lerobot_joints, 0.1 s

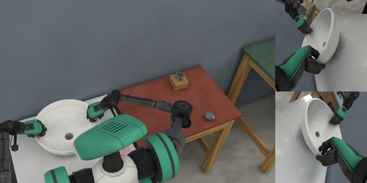R joints 83 50 -77 109 81 -55 -34, 521 -74 121, 30 -8 -95, 10 99 -5, 5, tips 19 34 124, 23 54 123, 5 53 122, -13 54 121, -27 57 110. L joints 42 41 -17 91 86 -86 -82, 547 226 98, 30 -12 -95, 11 99 -9, 7, tips 17 -36 124, 19 -58 123, 5 -58 123, -12 -55 121, -28 -60 109. Torso joints 192. Base. Camera -465 200 1470, 60 -31 -74, -41 -91 5
{"right_j1.pos": 83.0, "right_j2.pos": 49.8, "right_j3.pos": -77.3, "right_j4.pos": 109.0, "right_j5.pos": 81.1, "right_j6.pos": -54.8, "right_j7.pos": -34.1, "right_grip.pos": 5, "right_thumb_x.pos": 19.1, "right_thumb_y.pos": 34.2, "right_thumb_z.pos": 123.9, "right_index_x.pos": 23.3, "right_index_y.pos": 54.2, "right_index_z.pos": 123.2, "right_middle_x.pos": 4.6, "right_middle_y.pos": 53.3, "right_middle_z.pos": 122.3, "right_ring_x.pos": -12.6, "right_ring_y.pos": 54.2, "right_ring_z.pos": 121.4, "right_little_x.pos": -27.4, "right_little_y.pos": 57.1, "right_little_z.pos": 109.5, "left_j1.pos": 41.7, "left_j2.pos": 41.2, "left_j3.pos": -16.8, "left_j4.pos": 91.0, "left_j5.pos": 86.1, "left_j6.pos": -85.6, "left_j7.pos": -81.9, "left_grip.pos": 7, "left_thumb_x.pos": 17.3, "left_thumb_y.pos": -36.2, "left_thumb_z.pos": 123.8, "left_index_x.pos": 19.5, "left_index_y.pos": -57.9, "left_index_z.pos": 123.3, "left_middle_x.pos": 4.5, "left_middle_y.pos": -58.3, "left_middle_z.pos": 123.2, "left_ring_x.pos": -12.3, "left_ring_y.pos": -55.0, "left_ring_z.pos": 120.7, "left_little_x.pos": -27.8, "left_little_y.pos": -59.5, "left_little_z.pos": 109.1, "t1.pos": 192.0, "forward.pos": 0.0, "left.pos": 0.0, "turn_left.pos": 0.0}

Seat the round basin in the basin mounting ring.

{"right_j1.pos": 83.3, "right_j2.pos": 49.2, "right_j3.pos": -77.7, "right_j4.pos": 108.6, "right_j5.pos": 80.5, "right_j6.pos": -55.5, "right_j7.pos": -33.1, "right_grip.pos": 0, "right_thumb_x.pos": 19.1, "right_thumb_y.pos": 45.3, "right_thumb_z.pos": 120.9, "right_index_x.pos": 22.3, "right_index_y.pos": 50.2, "right_index_z.pos": 122.2, "right_middle_x.pos": 4.6, "right_middle_y.pos": 51.3, "right_middle_z.pos": 122.3, "right_ring_x.pos": -12.6, "right_ring_y.pos": 53.2, "right_ring_z.pos": 121.4, "right_little_x.pos": -27.4, "right_little_y.pos": 57.1, "right_little_z.pos": 109.5, "left_j1.pos": 42.2, "left_j2.pos": 41.3, "left_j3.pos": -17.3, "left_j4.pos": 91.1, "left_j5.pos": 85.3, "left_j6.pos": -85.7, "left_j7.pos": -81.2, "left_grip.pos": 0, "left_thumb_x.pos": 17.4, "left_thumb_y.pos": -47.2, "left_thumb_z.pos": 119.8, "left_index_x.pos": 19.9, "left_index_y.pos": -54.0, "left_index_z.pos": 121.3, "left_middle_x.pos": 4.6, "left_middle_y.pos": -56.3, "left_middle_z.pos": 122.2, "left_ring_x.pos": -12.2, "left_ring_y.pos": -53.9, "left_ring_z.pos": 120.5, "left_little_x.pos": -27.8, "left_little_y.pos": -59.6, "left_little_z.pos": 109.1, "t1.pos": 191.5, "forward.pos": 0.1, "left.pos": 0.0, "turn_left.pos": 0.0}
